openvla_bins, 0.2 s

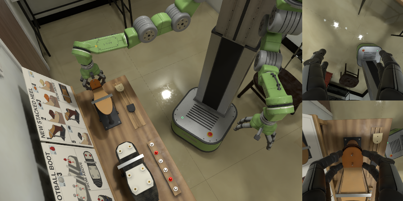R -302 -91 1233, 3 53 85, 89 -39 22, 43, tips 19 -30 146, 18 29 145, -18 31 146, -18 -32 146. L 446 149 995, 3 53 85, -80 -50 34, 126, tips 18 74 147, 18 -74 147, -18 -74 147, -18 74 147. Base. Camera 1922, -3 -53 -85

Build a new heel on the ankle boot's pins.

128 127 127 128 128 128 58 128 123 129 128 135 130 128 136 130 128 120 130 128 128 128 128 128 128 255 128 128 128 128 128 128 128 128 128 128 128 128 128 128 128
